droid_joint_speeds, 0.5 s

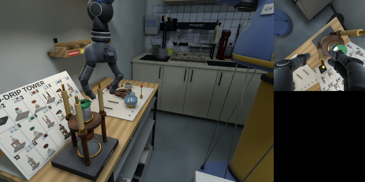R joints 104 12 -116 81 -69 12 143, 884 4 271, 7 -2 -100, 96 28 6, 55, tips 0 -39 177, 15 38 178, -15 38 178. Torso joints 841. Base. Camera 873 518 492, -21 -89 -40, -97 23 1

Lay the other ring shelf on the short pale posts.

[0.20, 0.10, 0.03, 0.12, -0.07, 0.15, -0.20, 0.64, 0.000, 0.000, 0.000, 0.000, 0.000, 0.000, 0.000, 0.000, 0.000, -0.002, 0.000, 0.000, 0.000]
